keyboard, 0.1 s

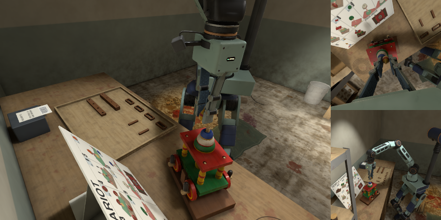R 111 262 381, 0 100 -1, -35 1 94, 22. Base. Camera 535, 3 56 83, 100 -4 0

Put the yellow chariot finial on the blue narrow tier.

> d3 f4 s3 x11
